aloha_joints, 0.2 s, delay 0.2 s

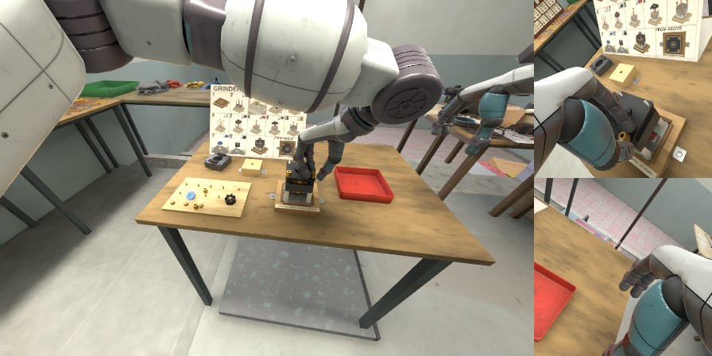R joints -13 105 64 108 83 -71 37, 726 -450 219, -1 0 -100, 100 -5 -1, 90, tips 22 3 153, 34 113 155, 9 113 154. L joints 151 11 -103 106 89 -105 143, 658 -94 141, 0 -2 -100, -61 -79 2, 11, tips 21 -42 153, 34 -73 155, 9 -73 155. Torso joints 277. Base. Head 4 38. Camera 265 6 419, 79 6 -61, 7 -100 0
[2.631, 0.185, -1.792, 1.849, 1.554, -1.833, 2.488, 0.09, 0.021, -0.042, 0.153, 0.034, -0.073, 0.155, 0.009, -0.073, 0.155, -0.219, 1.834, 1.122, 1.889, 1.442, -1.233, 0.645, 0.75, 0.022, 0.003, 0.153, 0.034, 0.113, 0.155, 0.009, 0.113, 0.154, 0.277, 0.000, 0.000, 0.000, 0.075, 0.661]

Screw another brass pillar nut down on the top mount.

[2.621, 0.140, -1.796, 1.779, 1.631, -1.909, 2.612, 0.01, 0.021, -0.047, 0.153, 0.034, -0.065, 0.155, 0.009, -0.073, 0.155, -0.220, 1.834, 1.122, 1.888, 1.443, -1.231, 0.644, 0.76, 0.022, 0.003, 0.153, 0.034, 0.114, 0.155, 0.009, 0.113, 0.154, 0.277, 0.000, 0.000, 0.000, 0.074, 0.661]
